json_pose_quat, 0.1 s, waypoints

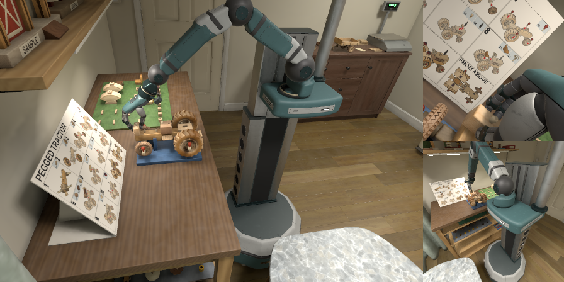R 53 -661 971, 0 4 -100, -4 -100 -4, 15, tips 16 30 124, 24 60 126, 5 60 125. Base. Camera 971 -562 1560, -78 19 -59, 20 98 4
{"arm": {"position": [0.053, -0.661, 0.971], "rotation": [0.019, -1.000, 0.019, -0.002], "gripper": 0.015, "thumb": [0.016, 0.030, 0.124], "index": [0.024, 0.060, 0.126], "middle": [0.005, 0.060, 0.125]}, "base": [0.000, 0.000, 0.000]}

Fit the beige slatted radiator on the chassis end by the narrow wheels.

{"arm": {"position": [0.052, -0.660, 0.963], "rotation": [0.026, -0.999, 0.019, -0.001], "gripper": 0.001, "thumb": [0.020, 0.059, 0.112], "index": [0.021, 0.044, 0.120], "middle": [0.005, 0.047, 0.119]}}
